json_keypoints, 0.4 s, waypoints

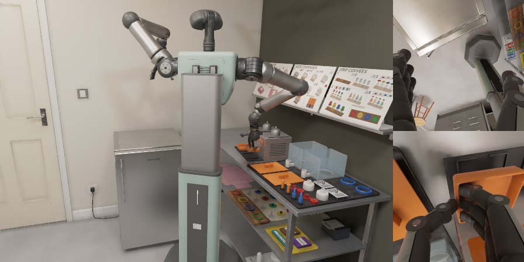R 394 -267 100, 24 -5 -97, 91 37 21, 0, tips 0 -8 144, 23 6 146, 0 6 147, -23 6 146. L 393 400 564, 0 0 -100, 0 -100 0, 126, tips 0 76 145, 23 -74 147, 0 -74 147, -23 -74 147. Base. Camera -1451 -299 728, 94 23 -27, 24 -97 1
{"right": {"points": [364.7, -260.5, 215.8, 384.6, -270.6, 97.5, 402.7, -263.2, 101.6], "thumb": [0.0, -8.3, 144.0], "index": [23.0, 6.0, 146.2], "middle": [0.0, 5.9, 146.9], "ring": [-23.0, 6.3, 146.0]}, "left": {"points": [392.9, 400.3, 683.9, 392.7, 327.1, 563.9, 392.7, 473.2, 563.8], "thumb": [0.0, 75.7, 144.9], "index": [23.0, -74.1, 146.5], "middle": [0.0, -74.1, 146.5], "ring": [-23.0, -74.1, 146.5]}, "base": [0.0, 0.0, 0.000]}

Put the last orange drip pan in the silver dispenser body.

{"right": {"points": [386.0, -251.4, 215.6, 406.7, -261.1, 97.3, 425.3, -253.5, 101.7], "thumb": [0.0, 14.9, 130.9], "index": [23.0, -8.9, 138.3], "middle": [0.0, -12.9, 137.0], "ring": [-23.0, -8.4, 138.2]}, "left": {"points": [392.6, 399.7, 684.3, 392.4, 326.4, 564.4, 392.4, 472.5, 564.1]}, "base": [-0.1, 0.1, 0.000]}
